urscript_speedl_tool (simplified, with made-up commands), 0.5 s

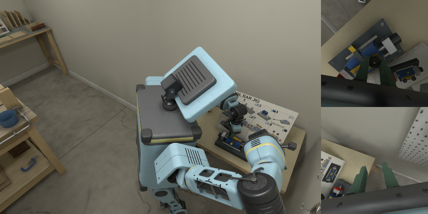R 497 801 463, 64 77 -5, -8 1 -100, 34. L 409 1018 803, 0 100 0, -3 0 100, 23. Base. Camera 1125, -3 69 73, 100 5 0

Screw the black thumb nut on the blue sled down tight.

right: speedl(in_tool([0.000, 0.000, 0.000, 0.00, 0.00, 0.00]), a=5)
right: rq_move(176)
left: speedl(in_tool([0.000, 0.000, 0.001, 0.00, 0.00, 1.67]), a=5)
left: rq_move(226)
set_base([0.000, 0.000, 0.000])
